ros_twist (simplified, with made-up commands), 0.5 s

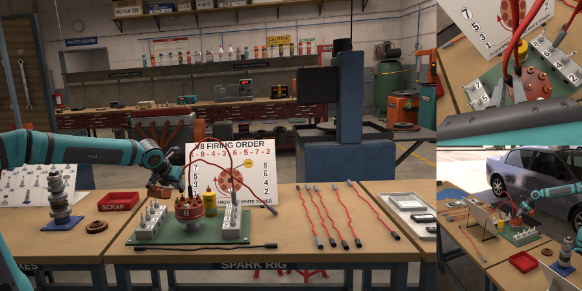R 582 -227 168, 65 -9 -76, -15 -99 0, 16. Base. Camera -482 -851 598, 90 38 -22, 37 -92 -7

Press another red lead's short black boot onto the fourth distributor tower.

twist: {linear: {x: 0.000, y: 0.000, z: -0.035}, angular: {x: -0.01, y: -0.07, z: -0.01}}
gripper: {position: 0.000}
cmd_vel: {linear: {x: 0.000, y: 0.000}, angular: {z: 0.000}}
